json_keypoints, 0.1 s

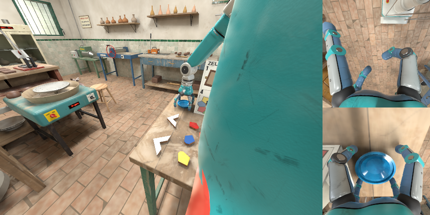R 288 -654 839, 0 1 -100, 76 -64 -1, 106, tips 0 -60 123, 60 0 123, 0 59 123, -60 0 123. L 327 257 1141, 0 1 -100, -70 -71 -1, 36, tips 0 25 111, 95 0 110, 0 -25 111, -96 0 108. Base. Head -60 33. Camera 121 -77 1191, 42 -73 -55, -87 -50 0
{"right": {"points": [287.8, -655.1, 959.4, 239.9, -613.4, 839.9, 335.9, -694.3, 839.0], "thumb": [0.0, -59.6, 123.2], "index": [60.1, 0.0, 123.0], "middle": [0.0, 59.4, 123.3], "ring": [-60.1, 0.0, 123.1]}, "left": {"points": [327.6, 255.3, 1261.2, 307.6, 236.7, 1141.1, 346.9, 276.7, 1141.4], "thumb": [0.0, 24.9, 110.9], "index": [94.7, 0.0, 109.9], "middle": [0.0, -24.6, 111.4], "ring": [-96.1, 0.0, 108.4]}, "base": [0.0, 0.0, 0.000], "head": [-1.046, 0.577]}

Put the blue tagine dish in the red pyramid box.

{"right": {"points": [287.2, -657.1, 959.2, 239.2, -615.3, 839.6, 335.3, -696.2, 838.8], "thumb": [0.0, -59.7, 123.2], "index": [60.2, 0.0, 122.9], "middle": [0.0, 59.4, 123.2], "ring": [-60.0, 0.0, 123.2]}, "left": {"points": [327.7, 255.4, 1261.2, 307.8, 236.9, 1141.1, 346.7, 276.6, 1141.4], "thumb": [0.0, 24.3, 111.6], "index": [96.9, 0.0, 107.7], "middle": [0.0, -25.1, 111.5], "ring": [-95.5, 0.0, 108.9]}}
